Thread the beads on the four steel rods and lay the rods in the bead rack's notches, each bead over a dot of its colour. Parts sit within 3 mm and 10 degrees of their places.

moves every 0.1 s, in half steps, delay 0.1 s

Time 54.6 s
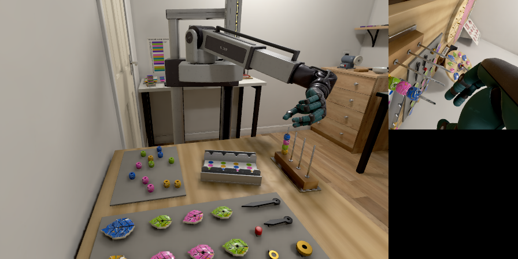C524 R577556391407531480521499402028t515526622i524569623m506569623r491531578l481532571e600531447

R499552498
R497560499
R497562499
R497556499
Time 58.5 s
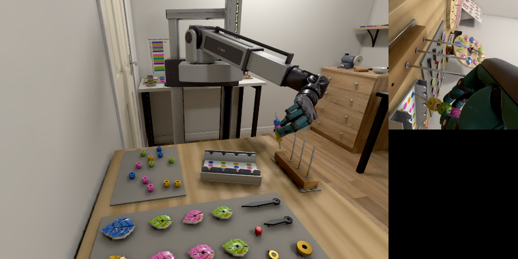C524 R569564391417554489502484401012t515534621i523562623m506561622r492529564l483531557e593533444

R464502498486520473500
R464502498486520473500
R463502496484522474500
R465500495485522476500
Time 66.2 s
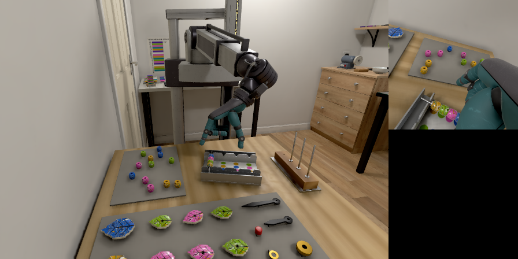C524 R523569380496594465401500511064t516491622i516603619m506537588r491532578l481532570e547520422

R477506503503486492500t500508500i500492502
R466510508504478489500t500510500i500491502
R457510512503470488500t500511500
R450510515503466488500t500511500
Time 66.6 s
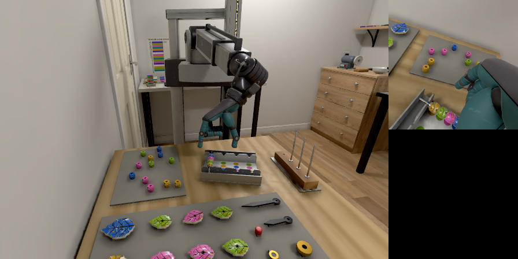C524 R519571381504594467400505501052t515499622i515596620m506537587r491532578l481532570e539519425

R445512515502466488500t500510500i500496501
R444514516499466492500t500508500i500494502
R442516516495464493500t500506500i500491502
R443518518491464495500t500505500i500490501
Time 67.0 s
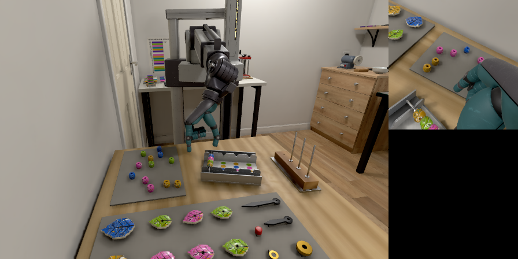C524 R508573385520594471404513475037t515511622i515590622m506537587r491532578l481532570e522520434

R441516519490464498500t500504500i499489501
R441516519488466503500t500504500i499489500
R443516518485470506500t500504500i500490500
R452514516486476508500t500505500i500494500
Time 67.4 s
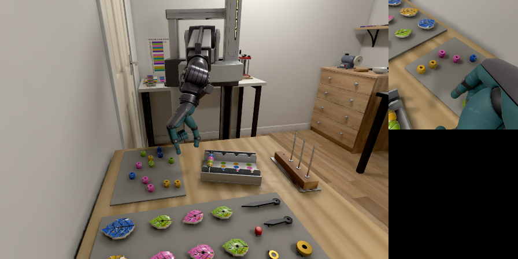C524 R496577389529591472414511449024t515517622i515576623m506536587r491532578l481532570e505524444

R460512513489482509500t500506500i500496500
R471510508492488508500t500496500i500496500
R483506505495492504500t501503499i501492499m500499498r500499498l501500499
R492504501t500503500i500501500m500500499r501500500l501500501
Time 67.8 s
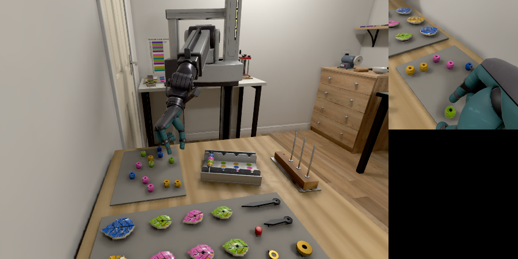C524 R487579392528591468423502437016t515522622i515569623m506536587r491532578l481532570e497528452

Rt500504499i500500499
Rt500506498i500496499m500499498r500499497l501500499
R500500500t500502500i500502500m500500501r500500499l500501500
Ri500503501l500501501
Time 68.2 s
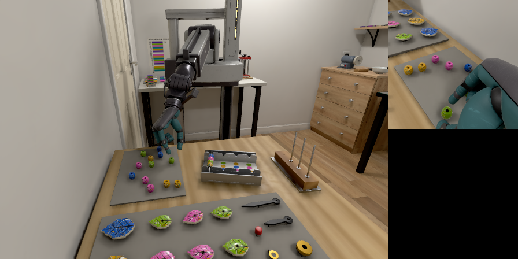C524 R486580392528590468424500435011t515525621i515565622m506536586r492531578l482532570e496529452

Ri500505501r500500501
hold
R502502499
hold
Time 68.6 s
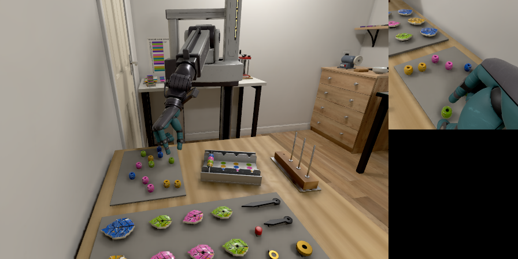C524 R486580393528590468424500435012t515526622i515570623m506536587r492532578l482532570e496529453

hold
hold
R493512494
R488522488
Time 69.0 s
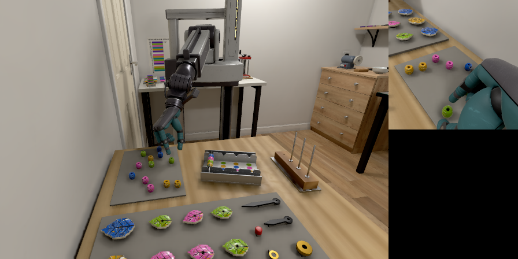C524 R486580393528590468424500435012t515526622i515570623m506536587r492531579l482532571e496529453

R490526487498500501500
R494524492
R497522497
R497518497
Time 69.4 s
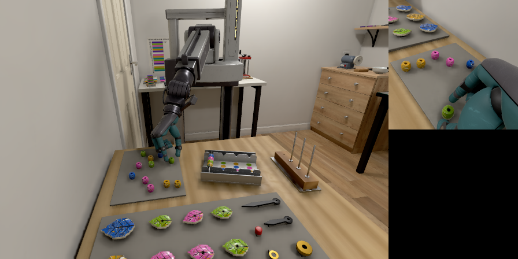C524 R484586391528590467424500435012t515526622i515570623m506536587r492531579l482532571e495533451

R499510498
hold
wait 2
Rt500504500i500494499
Rt500505500i500493499
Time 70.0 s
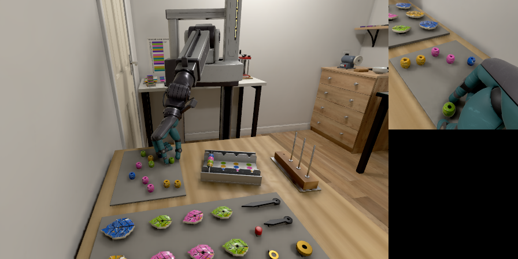C524 R484587391528590467424500435012t515526622i515570623m506536587r492531579l482532571e494535450

Rt500505500
Rt500504500
Rt500504500i500501500
Rt500504500i500501500
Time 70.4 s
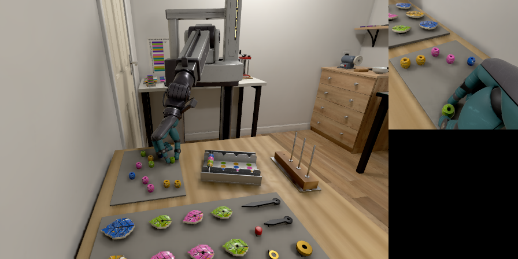C524 R484587391527590467424500435003t515531622i516563622m506536587r492531579l482532571e494535450

Rt500501500i500503501
Rt500504498i500498500m500499498r500499498l501500499
Rt501509496i501492498m500498496r500499496l501499496
Rt501511496i502489498m500498496l502499496
